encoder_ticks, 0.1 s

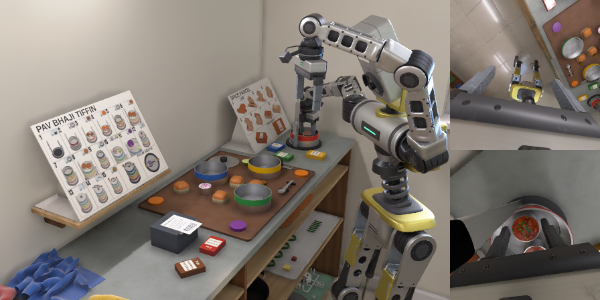R joints 85 116 -114 52 101 -68 86, -12 -774 49, -14 -8 -99, -49 87 0, 61. L joints 158 13 -130 67 -25 106 -142, 389 109 508, 0 0 -100, 0 -100 0, 110. Torso joints 477. Base. Camera 957 1390 928, -23 -90 -38, -97 25 0
3017,3373,747,2642,3192,1275,3022,61,3849,2190,564,2806,1758,3256,438,110,477,0,0,2048

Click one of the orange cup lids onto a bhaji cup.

2941,3402,875,2673,3174,1210,3026,61,3848,2190,564,2806,1759,3256,438,110,477,0,0,2048
